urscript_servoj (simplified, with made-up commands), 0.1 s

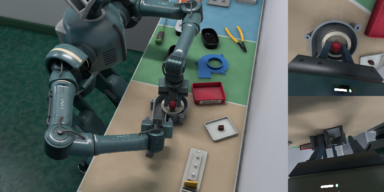R joints 97 62 -111 103 -32 65 -91, 388 -163 46, -28 77 -57, -94 -34 0, 76. L joints 100 3 -95 88 -80 87 -166, 405 -69 55, 0 1 -100, 94 33 0, 36. Torso joints 256. Base. Camera 685 -856 1062, -30 58 -76, 90 44 -2
right: servoj([1.6896, 1.0862, -1.9308, 1.7935, -0.5600, 1.1372, -1.5905])
right: rq_move(79)
left: servoj([1.7374, 0.0547, -1.6546, 1.5395, -1.4010, 1.5098, -2.8998])
left: rq_move(172)
set_torso([0.256])
set_base([0.000, 0.000, 0.0000])

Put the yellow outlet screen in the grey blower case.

right: servoj([1.6911, 1.0873, -1.9294, 1.7909, -0.5592, 1.1413, -1.5902])
left: servoj([1.7390, 0.0548, -1.6534, 1.5391, -1.3997, 1.5114, -2.8997])
